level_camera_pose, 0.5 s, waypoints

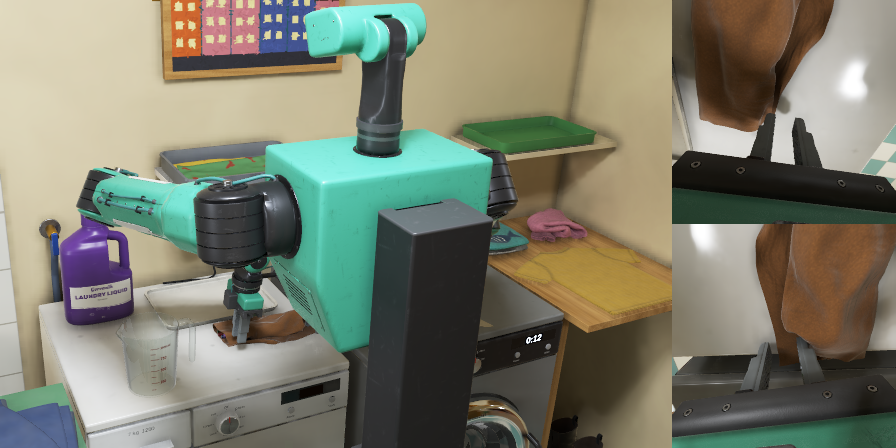R -5 970 1729, -2 100 1, -60 -2 80, 30. L -179 951 1634, -12 99 -1, 46 5 -88, 21. Base. Camera 991, 2 38 93, 100 -5 0
R499743682498600501440498580030 L455738659488599499546505412021 B500500500

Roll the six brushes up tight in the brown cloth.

R499743682499600501439498580029 L463737662492600504547507412015
